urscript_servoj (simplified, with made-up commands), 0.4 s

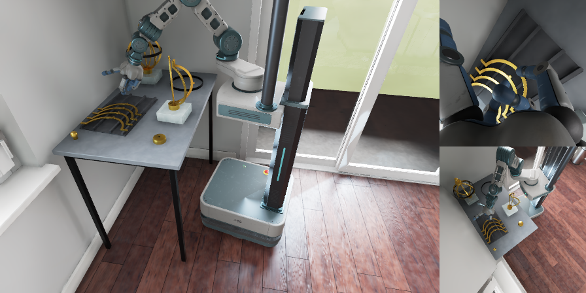R joints 32 -70 33 104 12 20 -152, 631 162 861, 42 8 -90, -90 -5 -43, 84, tips 0 -126 136, 22 0 157, 0 -23 99, -22 0 158. Torso joints 569. Base. Camera -201 1130 1457, 26 -74 -62, -94 -34 2
servoj([0.5601, -1.2224, 0.5785, 1.8105, 0.2131, 0.3481, -2.6616])
rq_move(122)
set_thumb([0.000, -0.126, 0.136])
set_index([0.022, 0.000, 0.157])
set_middle([0.000, -0.023, 0.099])
set_ring([-0.022, 0.000, 0.158])
set_torso([0.569])
set_base([0.000, 0.000, 0.0000])

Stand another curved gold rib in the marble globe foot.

servoj([0.5448, -1.2409, 0.6990, 1.8257, 0.2779, 0.1615, -2.6773])
set_index([0.022, 0.000, 0.158])
set_base([0.000, 0.000, -0.0001])
